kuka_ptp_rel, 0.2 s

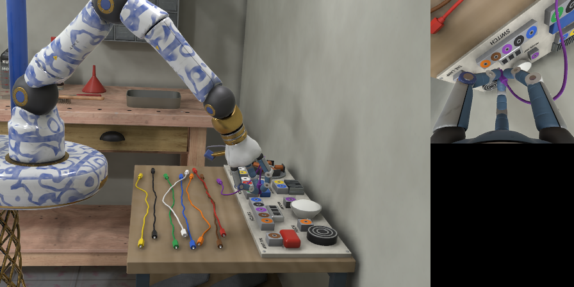R joints 18 38 11 98 31 25 -81, 645 -21 108, 42 26 -87, 62 63 48, 7, tips 0 -11 144, 10 5 145, -11 5 145. Torso joints 530. Base. Camera 665 -1264 562, -10 96 -27, 99 13 6

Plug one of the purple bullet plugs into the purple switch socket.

PTP_REL {A1 -3.99, A2 -0.61, A3 -1.40, A4 2.03, A5 3.07, A6 -5.07, A7 7.50}
GRIP(7.2)
